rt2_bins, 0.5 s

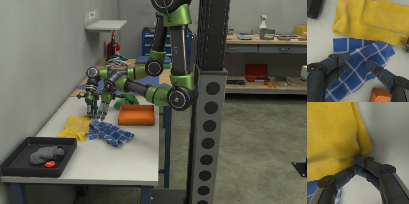R 491 -156 17, 0 1 -100, -17 -99 -1, 0, tips 0 0 142, 12 1 145, -12 3 145. L 410 8 99, 34 0 -94, 16 -99 6, 30, tips 0 24 145, 12 -23 147, -12 -23 147. Base. Camera 141 1305 686, 0 -93 -37, -100 -1 1

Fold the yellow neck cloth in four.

0 129 126 130 127 128 127 255 128 128 128 128 128 128 128 128 128 128 128 128 128 128 128 194 128 128 128 128 128 128 128 128 128 128 128 128
